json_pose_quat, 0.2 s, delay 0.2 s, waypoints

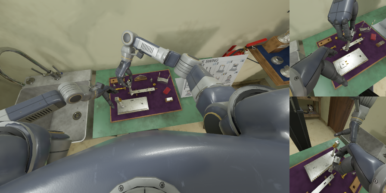R 405 46 234, -29 -18 -94, -53 85 0, 17, tips 15 30 124, 24 62 126, 6 62 125, -10 42 56, -22 42 51. L 329 140 203, -34 -40 -85, -94 13 31, 96, tips 15 12 123, 21 -106 124, 4 -106 125, -13 -107 122, -28 -104 102. Base. Head -9 67. Camera 91 -7 751, 38 -6 -92, -15 -99 0
{"right": {"position": [0.405, 0.046, 0.234], "rotation": [0.166, 0.270, -0.947, 0.046], "gripper": 0.017, "thumb": [0.015, 0.030, 0.124], "index": [0.024, 0.062, 0.126], "middle": [0.006, 0.062, 0.125], "ring": [-0.010, 0.042, 0.056], "little": [-0.022, 0.042, 0.051]}, "left": {"position": [0.329, 0.140, 0.203], "rotation": [0.270, 0.658, -0.702, 0.031], "gripper": 0.096, "thumb": [0.015, 0.012, 0.123], "index": [0.021, -0.106, 0.124], "middle": [0.004, -0.106, 0.125], "ring": [-0.013, -0.107, 0.122], "little": [-0.028, -0.104, 0.102]}, "base": [0.000, 0.000, 0.000], "head": [-0.154, 1.174]}

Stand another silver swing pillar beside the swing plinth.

{"right": {"position": [0.393, 0.033, 0.233], "rotation": [0.162, 0.344, -0.923, 0.059], "gripper": 0.002, "thumb": [0.017, 0.047, 0.119], "index": [0.022, 0.053, 0.123], "middle": [0.006, 0.054, 0.122], "little": [-0.021, 0.041, 0.051]}, "left": {"position": [0.329, 0.141, 0.204], "rotation": [0.270, 0.659, -0.702, 0.031]}, "head": [-0.151, 1.160]}
